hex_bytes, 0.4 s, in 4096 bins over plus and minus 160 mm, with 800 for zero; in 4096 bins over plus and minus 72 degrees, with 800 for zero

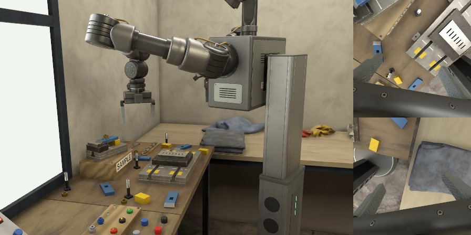R 187 289 1794, 1 100 0, -20 0 98, 110. L -164 288 1333, 0 100 0, 97 0 24, 110. Base. Camera 542, 0 21 98, 100 1 0

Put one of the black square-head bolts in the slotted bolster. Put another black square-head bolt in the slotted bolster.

A5888E84C8008008005F67925B291C8418427C05D1800800800
